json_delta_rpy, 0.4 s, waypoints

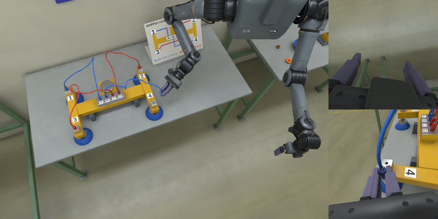R 257 -488 201, 56 -65 -51, -76 -66 1, 15. L 618 177 179, 0 0 -100, 0 -100 0, 94. Base. Camera 911 -497 1335, -43 1 -90, 1 100 1

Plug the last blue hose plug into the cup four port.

{"right": {"position": {"x": 9.3, "y": -13.5, "z": -0.1}, "rotation": {"roll": -0.1, "pitch": -0.3, "yaw": 0.0}, "grip": 0.00}, "left": {"position": {"x": 0.1, "y": 0.0, "z": 0.1}}, "base": {"forward": -0.1, "left": -0.1, "turn_left": 0.0}}
